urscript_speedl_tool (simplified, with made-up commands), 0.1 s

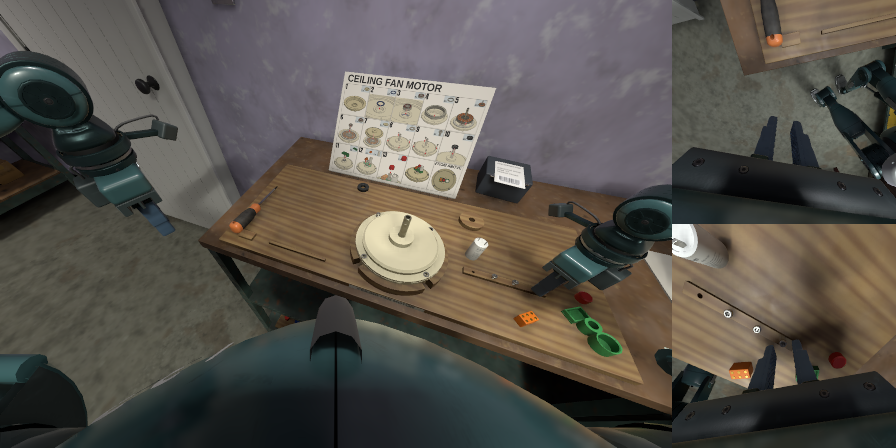R 419 416 206, 0 100 0, 91 0 40, 24. L -303 290 262, 0 100 1, 71 0 -71, 20. Base. Head 0 48. Camera 464, 0 74 67, 100 0 0

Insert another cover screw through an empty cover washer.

right: speedl(in_tool([-0.001, -0.002, 0.032, 0.00, 0.00, 0.00]), a=5)
right: rq_move(200)
left: speedl(in_tool([0.000, 0.000, 0.000, 0.00, 0.00, 0.00]), a=5)
left: rq_move(208)
set_base([0.000, 0.000, 0.00])
set_head([0.00, 0.00])
